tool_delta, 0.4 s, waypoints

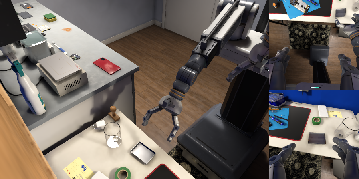R 69 672 494, -48 71 -52, -79 -9 60, 100, tips 0 -59 146, 12 58 147, -12 58 147. L 336 412 442, 0 100 0, -65 0 76, 126, tips 0 75 145, 12 -74 147, -12 -74 147. Camera 783, -2 67 74, 100 3 0

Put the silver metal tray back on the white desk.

R506499479500500500501t500500500i500500500m500500500 L500500500
